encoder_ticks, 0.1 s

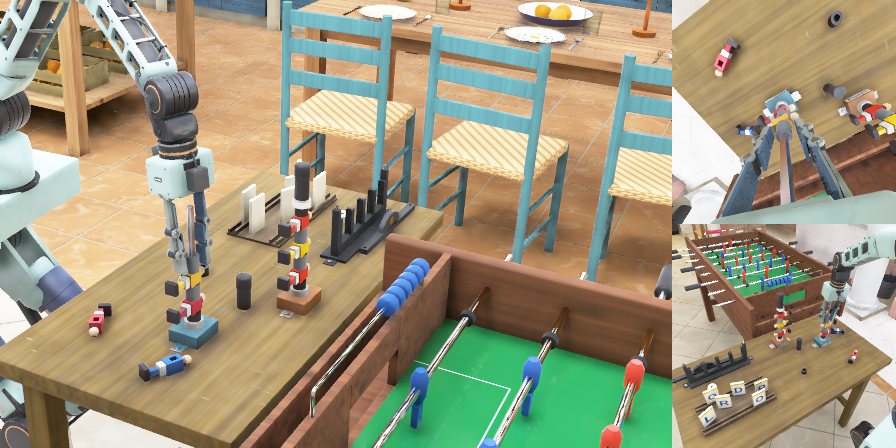R joints -3 27 -26 98 15 51 -9, 540 -150 160, 12 -3 -99, 34 94 1, 39. Torso joints 256. Base. Camera 1251 -1414 931, -30 85 -44, 93 36 4
2009,2360,1754,3161,2224,2627,1950,39,256,0,0,2048

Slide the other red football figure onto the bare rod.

1999,2335,1749,3185,2214,2626,1956,39,256,0,0,2048
